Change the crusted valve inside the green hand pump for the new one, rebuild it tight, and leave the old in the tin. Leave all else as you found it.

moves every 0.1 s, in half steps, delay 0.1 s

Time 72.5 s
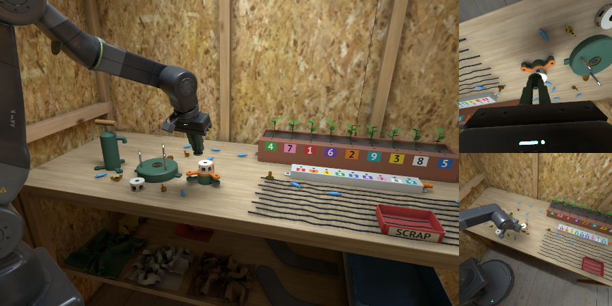C521 R479578461516593534410499544010e403479396

R598500424500512500500
R598498424501512498500
R598498424499512497500
R598498424498512499500
R598500424500512500500
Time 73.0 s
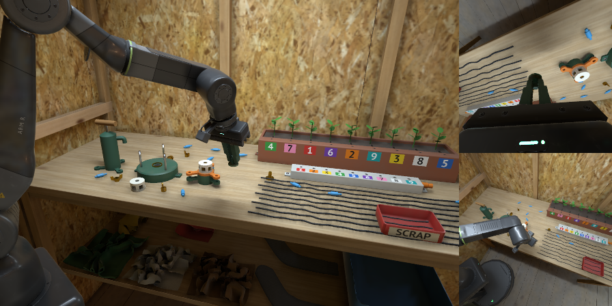C521 R507578441519593532415499553010e418484394

R597500423500512500500
R597500423499512497500
R597502423499512497500
R596504425500512500500
R598508426500512500500
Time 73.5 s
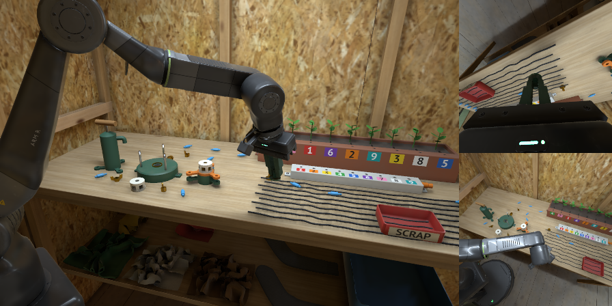C521 R534579420523593530422499562010e436493390

R595512427499510497500
R590512429499510497500
R578510438501510498500
R563510451500508500500
R541506467500506500500
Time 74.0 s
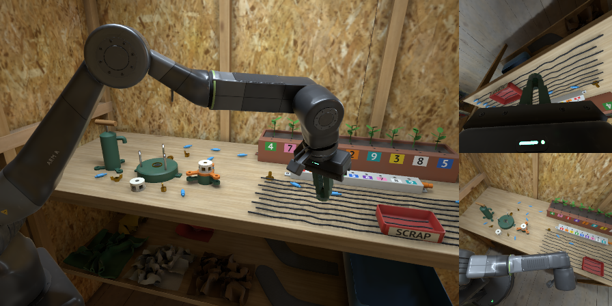C521 R560583401525593527428499569010e454507385

R523502480
R509498491499502497500
hold
R496498500
hold
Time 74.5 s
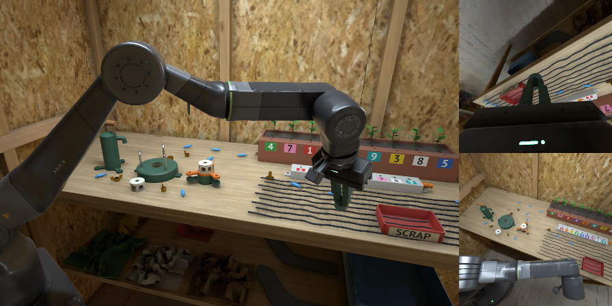C521 R563584398526593526429500571010e456509384

B501499500
B506495500
B516486500
B527477500
B536469500
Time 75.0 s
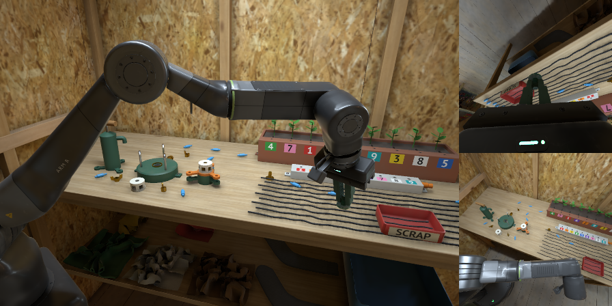C521 R568583399527593526429500571010e465509385

B542463501
B545461501
B544462500
B540466500
B532472500
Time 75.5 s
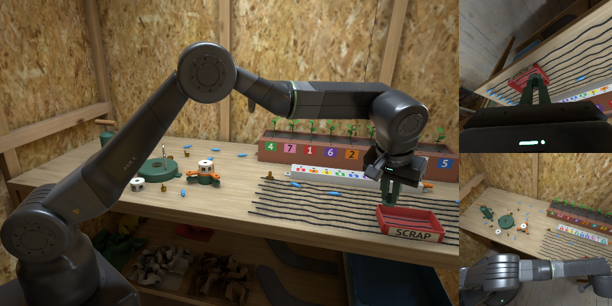C521 R599584403526593526429500571010e495509389

B523480500
B512489500
R496496500
hold
hold
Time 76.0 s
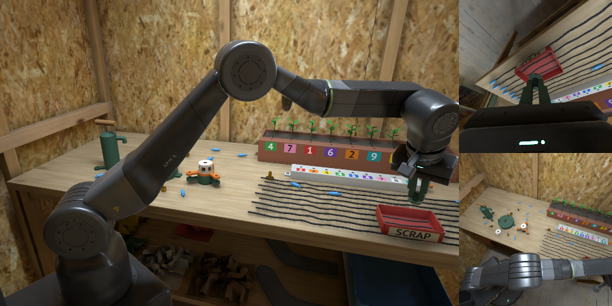C521 R610584405526593526429500571010e503509390

hold
hold
hold
hold
R501506507
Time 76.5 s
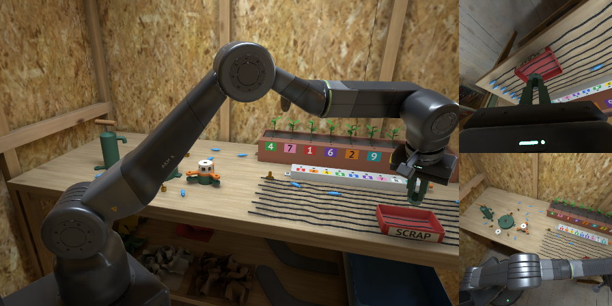C521 R610584405526593526429500571010e503509390

R506516519
R514534534
R518546545
R518552545
R514544534
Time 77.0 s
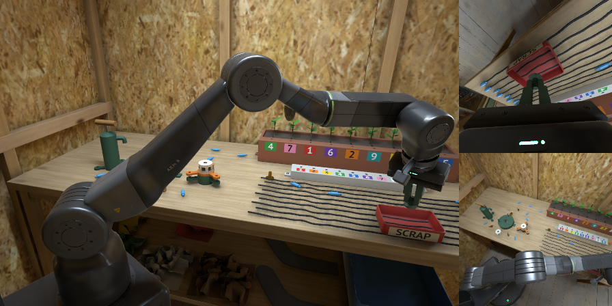C521 R614594414526593526429500571010e508516395

R507532521
R502520510
R499508502
hold
hold
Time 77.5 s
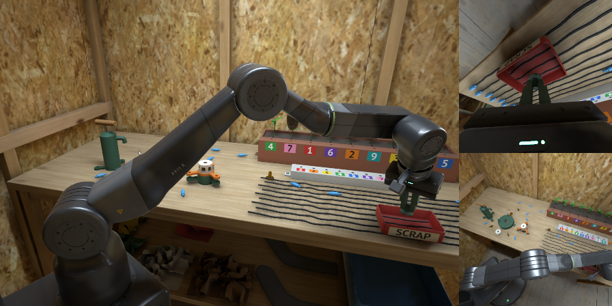C521 R615600417526593526429500571010e510520397

hold
hold
R496496500
R495496502
R495496502
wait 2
R497510492
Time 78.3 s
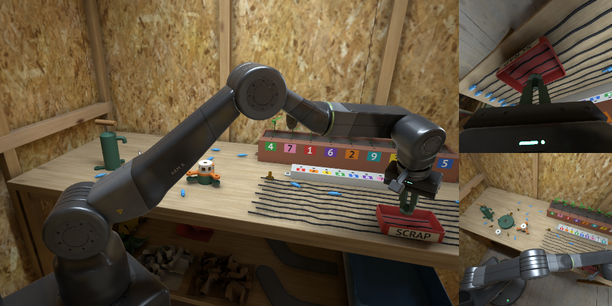C521 R615599417526593526429500571010e510519397

R497524483
R498538486
R496544494
R497534501
R497518501
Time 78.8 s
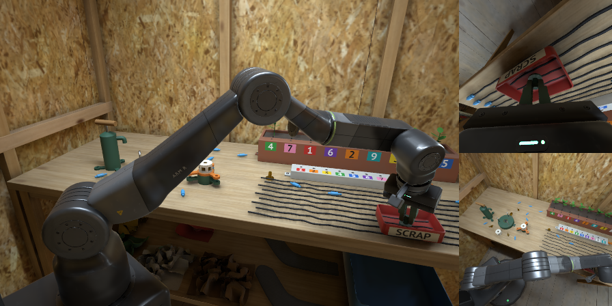C521 R615609414526593526429500571010e512522396

hold
R496500498
hold
hold
R497498501500500500518
hold
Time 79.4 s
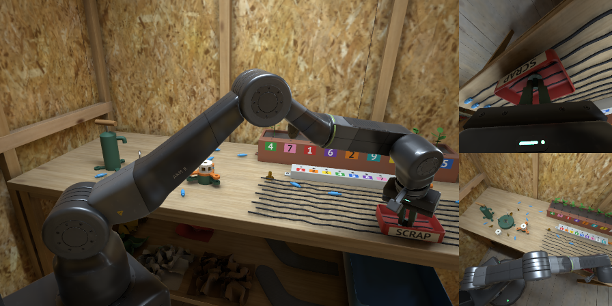C521 R615610414526593526429500571010e512523396

hold
hold
R498494499
R494482495
R488468492
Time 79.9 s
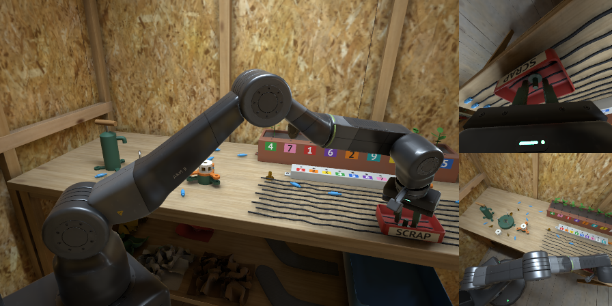C521 R615608414526593526429500571028e512522396

R478460496
R468458506499496502504
R445470535496492504500
R424484563491486504500
R412494581488484505500
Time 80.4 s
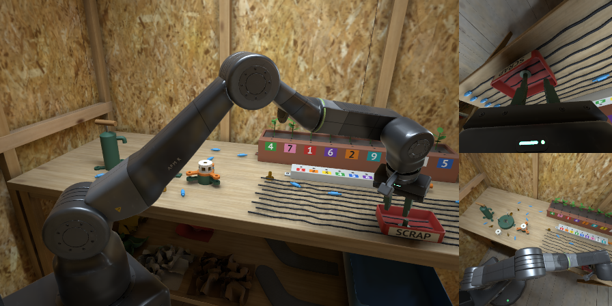C521 R603601420523594525425500566032e503512399

R408498586488484505500
R407502588490482506500
R404502588489482508500
R404502588489482508500
R406500589487482507500
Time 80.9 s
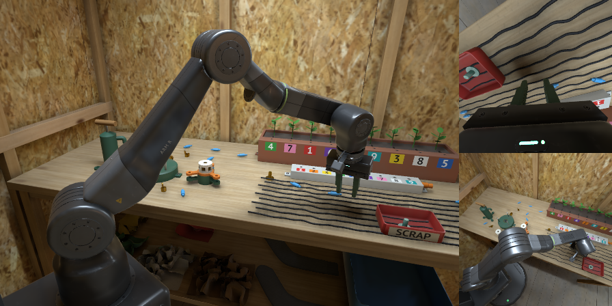C521 R578602444514597518415502553032e490503411

R407500588487482507500
R407502588489484508500
R405502587490484506500
R407502588490482506500
R407500588489482508500
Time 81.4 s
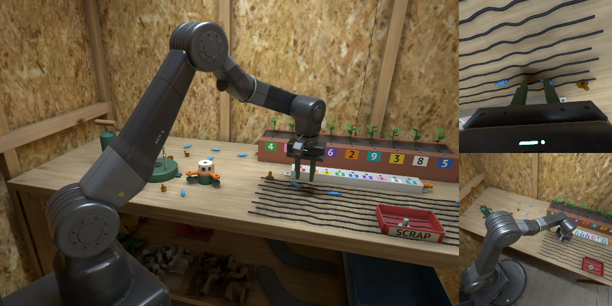C521 R551603470505600507407502537032e478500423

R411502583489484508500
R421500572490486506500
R437500558494488504500
R458500539496492503500
R473500522498494504500
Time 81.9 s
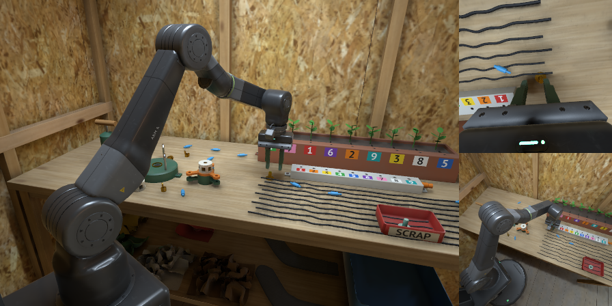C521 R535603485501600501404501527032e470501433

R487498509
hold
hold
R501500498
hold
hold
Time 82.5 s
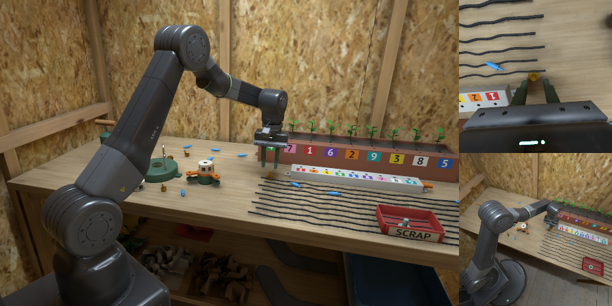C521 R533603487499600500403499526032e470502434

hold
R501500498
hold
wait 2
R500508496
R501518494
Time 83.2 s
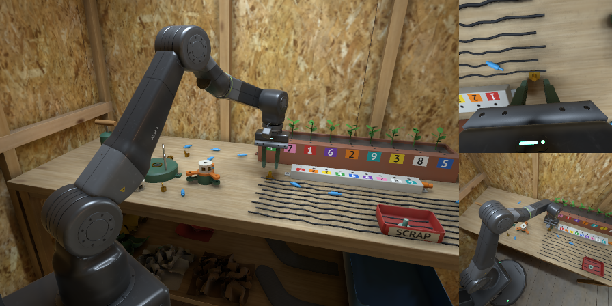C521 R534603487499600501403499526032e470502434

R501528494
R499530497
R498526499
R498516499
R499506497
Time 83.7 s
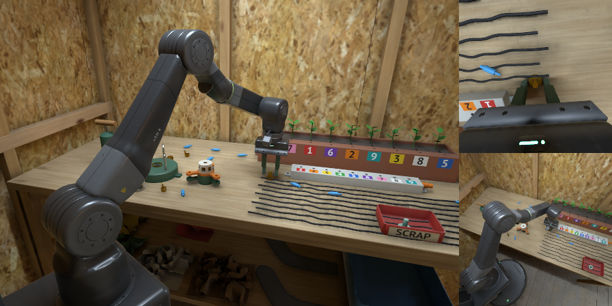C521 R534611486499600500403499526032e472505436

R499500497
hold
R498498499498500499468
hold
hold
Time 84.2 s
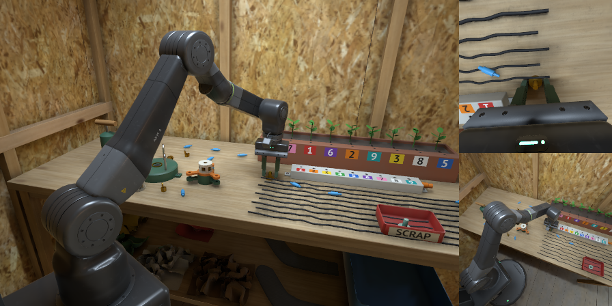C521 R534611486500600500403500526032e472505436

hold
hold
hold
hold
hold
R500484500
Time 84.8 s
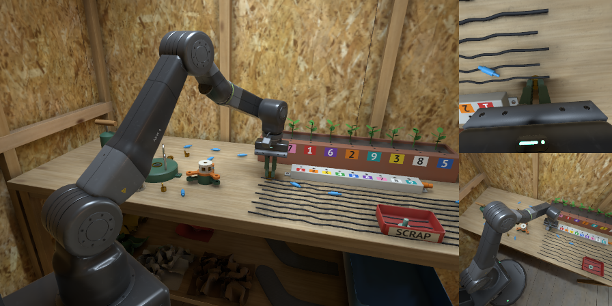C521 R534611486500600500403500526010e472505436

R494466499
R464446500
R428434502
R403428503
R393434504
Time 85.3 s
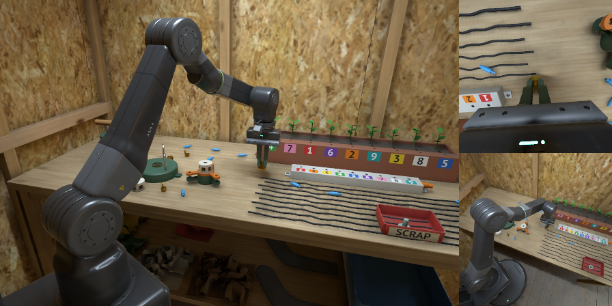C521 R521597486500600500403500526010e461495430

R390438505
R388438504
R387438502
R391440503
R407448503
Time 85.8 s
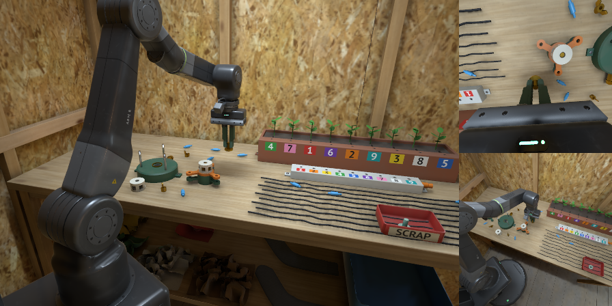C521 R489580488500600500403500526010e442483419

R425458503
R448472501
R469482500
R485490499
hold
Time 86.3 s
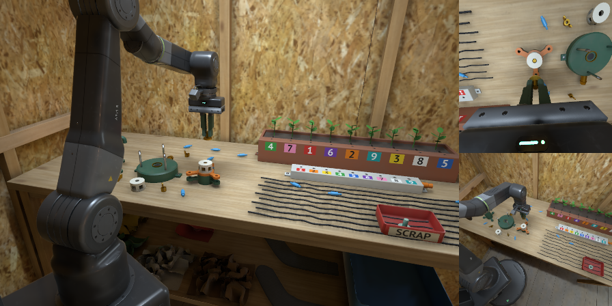C521 R479574488500600500403500526010e436480414

hold
hold
B498503500
B492512500
B485524500
B478536500
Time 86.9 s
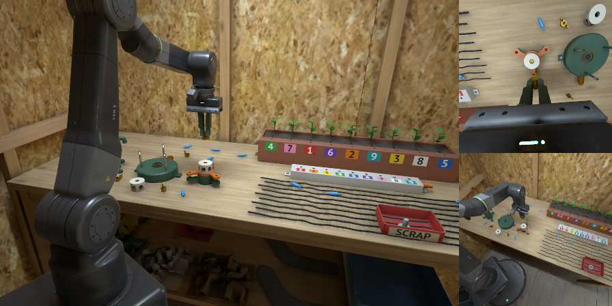C521 R474574489499600500403499526010e430480415

R496498500501500498500 B472544500
B469549499
R498498499 B469550499
B470548500
B473542500
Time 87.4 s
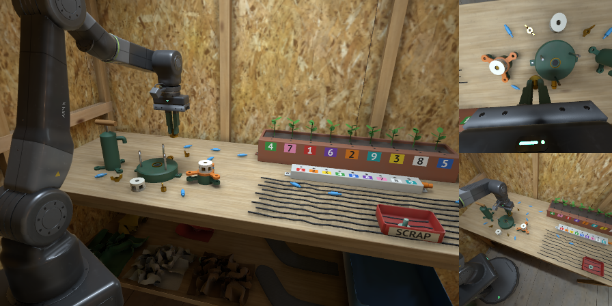C521 R443574494500600500403500526010e401480420

B479533500
B486521500
B494509500
hold
hold
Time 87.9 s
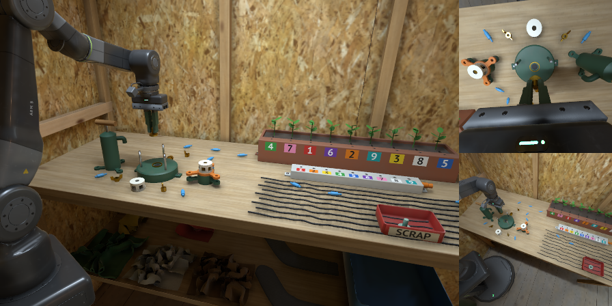C521 R432574495500600500403500526010e389480421

hold
hold
hold
hold
hold
R499514497
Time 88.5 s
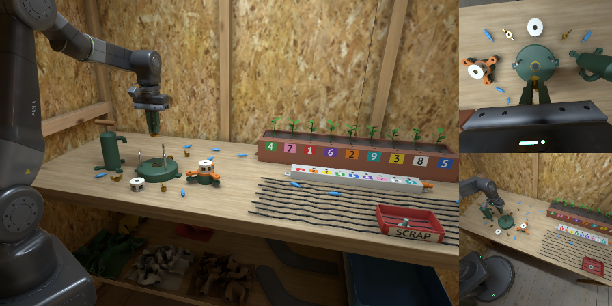C521 R432574496500600500403500526010e389480421

R500534496
R500562496
R500582496
R499588497
R499578497
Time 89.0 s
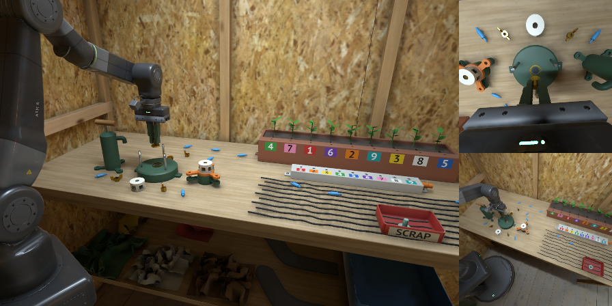C521 R432589495500600500403500526010e391483428

R499554497
R499532497
hold
R499502497
hold
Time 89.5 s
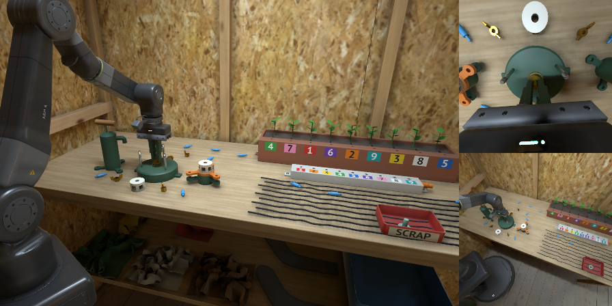C521 R432600495500600500403500526010e393485432

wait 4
R501496498
hold
hold
hold
R499500497
hold
R499504497
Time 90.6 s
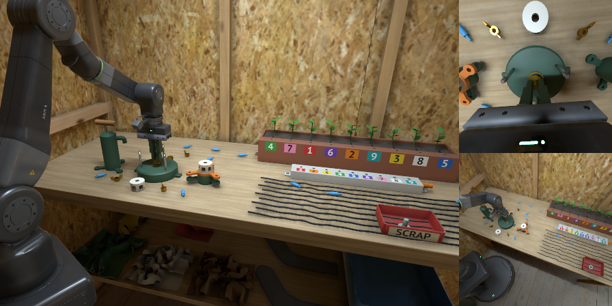C521 R432600495500600500403500526010e393485432

R499506497
R499508497
R499510497
R499508497
hold
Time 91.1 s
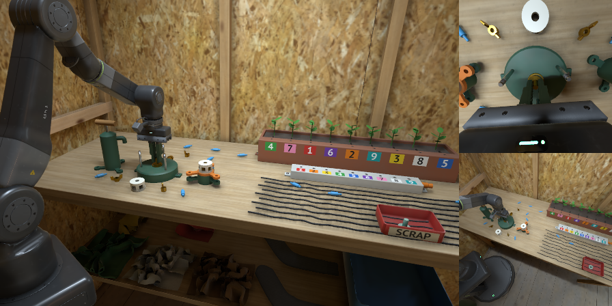C521 R432602495500600500403500526010e393486434

hold
R499500497502500501518
hold
hold
hold
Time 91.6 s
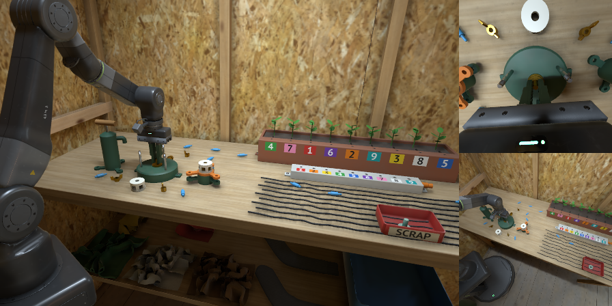C521 R432603495500600501403499526010e393486434

hold
hold
R501496498
R501482498
R499468497
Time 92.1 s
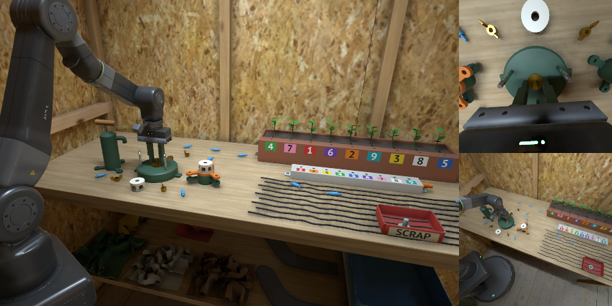C521 R432602495500600501403499526028e393486433

R496458491
R492456480500500500536
R481466448
R470480418
R463496399
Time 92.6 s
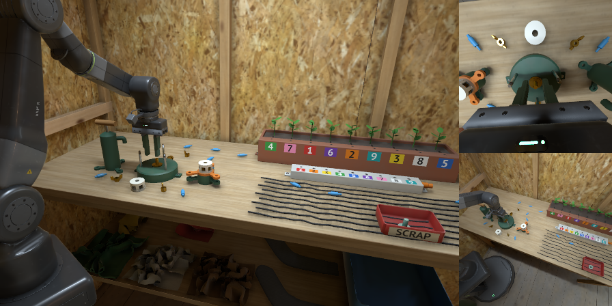C521 R428593485500600501403499526032e389480421

R464512397
R471534419
R481546448
R490542475
R496528489
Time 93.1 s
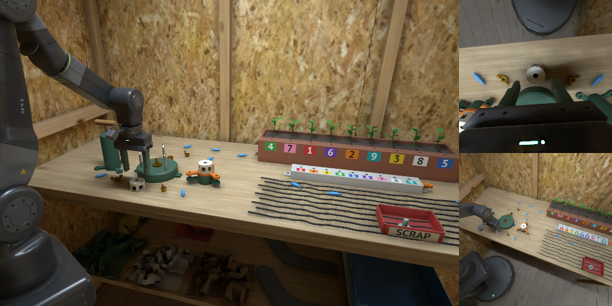C521 R422601467500600501403499526064e386477412

R499514497
hold
hold
hold
R499510497
R498522499
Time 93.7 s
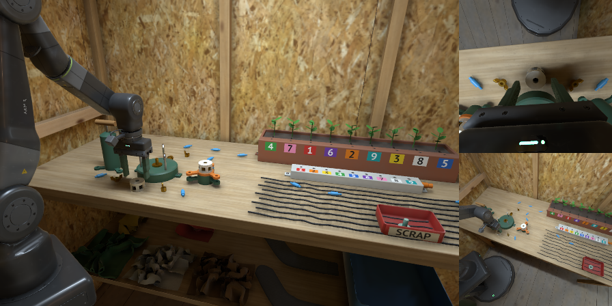C521 R422604467500600501403499526064e386477414

R500530500
R500530500500498500500
R501524498
R501516498
R501508498
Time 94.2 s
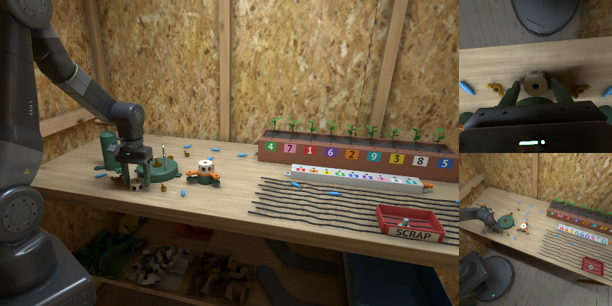C521 R422611467499600500403499525064e388480420

hold
hold
R498498499500500500469
hold
hold
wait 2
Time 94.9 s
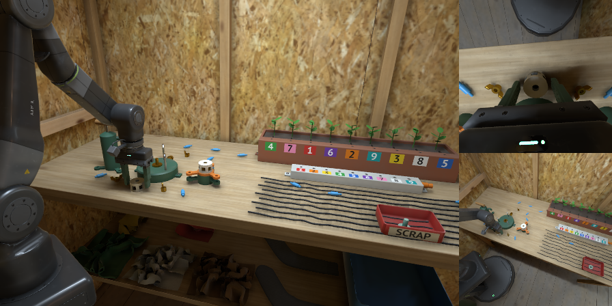C521 R422611467499600500403499525050e389480420

hold
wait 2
R501482498
R501460498
R499426497
R501400503
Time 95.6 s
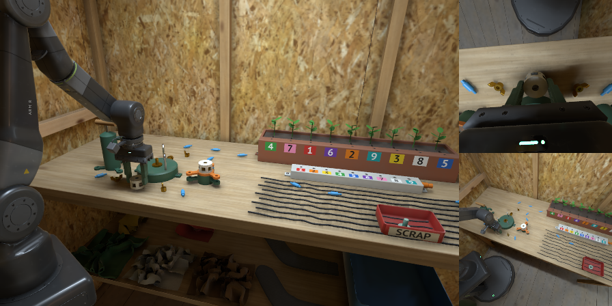C521 R422605467499600500403499525046e386477413

R505394516
R512406538
R526438573
R538472602
R540512607
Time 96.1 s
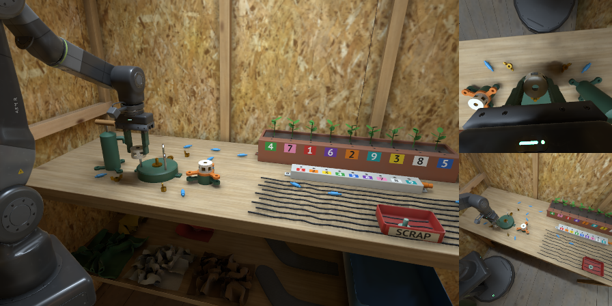C521 R426582478500600500403499525046e386477413

R535542591
R521564557
R510572525
R503558504
R499536497
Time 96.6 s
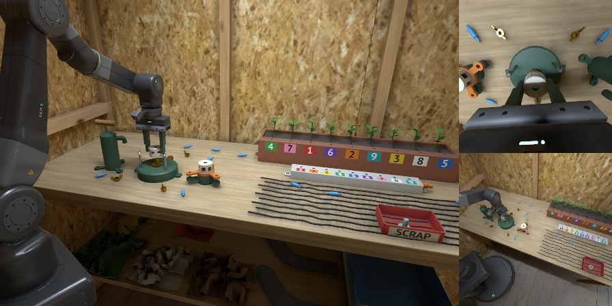C521 R432596495499600500403499525046e392485431

R499518497
hold
hold
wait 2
R499500497
R499502497
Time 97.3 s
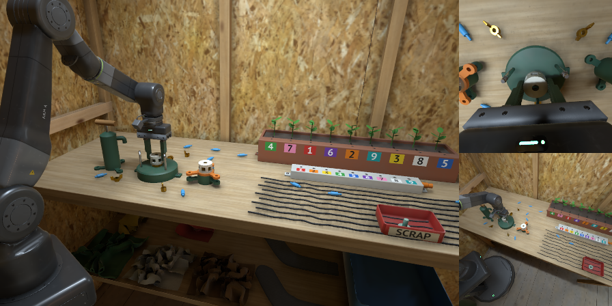C521 R432600495499600500403499525046e393485432

R499506497
R499506497
R499506497
R499508497
R499508497
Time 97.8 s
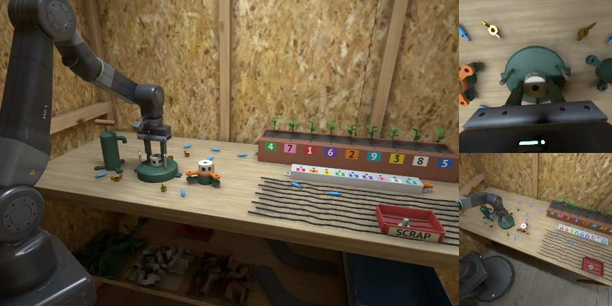C521 R432601495499600500403499525046e393486433

R499506497
hold
hold
R500500500501502498514
hold
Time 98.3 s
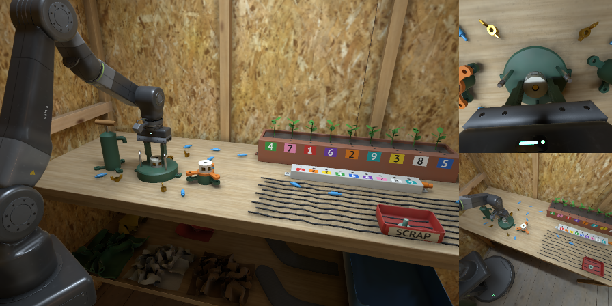C521 R432603495500600500403500526046e393486434

R499500497500500500500
R499500497
R501496498
R501484498
R501470498
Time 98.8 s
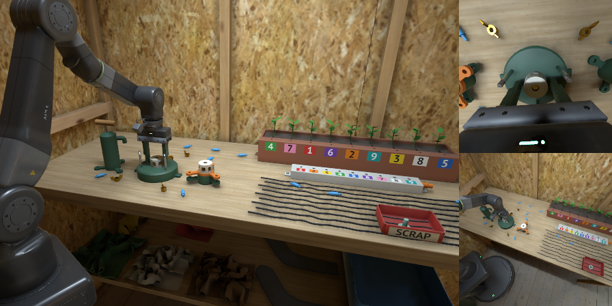C521 R432602495500600500403500526060e393486433

R505458498
R519454498500500500512
R551464496
R584480497
R606494488
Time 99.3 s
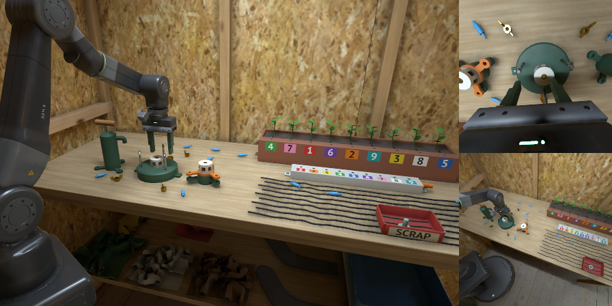C521 R442593495500600500403500526060e397485431

R614500479
R613502463
R604502454
R584500453
R565500459
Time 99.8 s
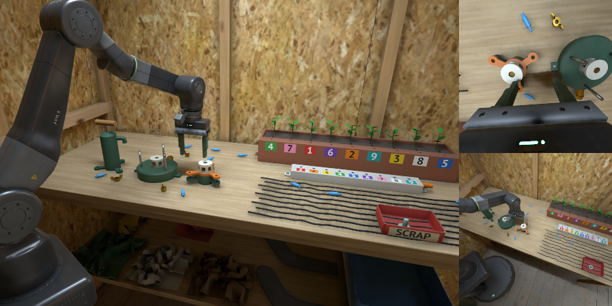C521 R471593486499600500403499526072e411490431

R542500470
R525498481
R512498490
hold
hold
